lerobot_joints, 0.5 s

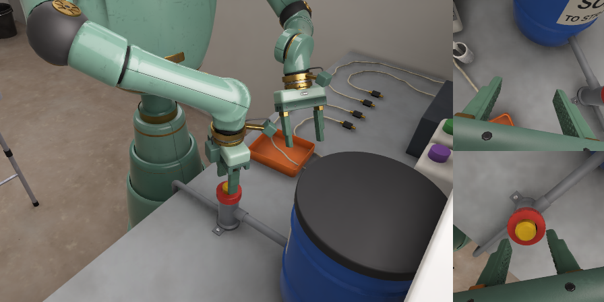R joints 82 14 -113 76 -116 75 -32, 469 -69 154, 0 -1 -100, 97 -23 0, 48. L joints 33 31 -49 105 51 -85 -122, 498 138 189, 52 -19 -83, -33 -94 1, 70. Torso joints 462. Base. Camera 897 -400 714, -60 46 -66, 60 80 1
{"right_j1.pos": 81.8, "right_j2.pos": 13.8, "right_j3.pos": -112.7, "right_j4.pos": 76.4, "right_j5.pos": -115.9, "right_j6.pos": 74.8, "right_j7.pos": -32.0, "right_grip.pos": 44, "left_j1.pos": 32.8, "left_j2.pos": 31.4, "left_j3.pos": -49.4, "left_j4.pos": 105.0, "left_j5.pos": 50.7, "left_j6.pos": -84.8, "left_j7.pos": -122.5, "left_grip.pos": 64, "t1.pos": 462.3, "forward.pos": 0.0, "left.pos": 0.0, "turn_left.pos": 0.0}

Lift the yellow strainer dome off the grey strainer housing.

{"right_j1.pos": 79.0, "right_j2.pos": 11.9, "right_j3.pos": -113.1, "right_j4.pos": 72.8, "right_j5.pos": -116.5, "right_j6.pos": 72.8, "right_j7.pos": -32.3, "right_grip.pos": 44, "left_j1.pos": 32.7, "left_j2.pos": 31.7, "left_j3.pos": -49.3, "left_j4.pos": 105.1, "left_j5.pos": 50.7, "left_j6.pos": -84.8, "left_j7.pos": -122.3, "left_grip.pos": 64, "t1.pos": 462.4, "forward.pos": 0.0, "left.pos": 0.0, "turn_left.pos": 0.0}
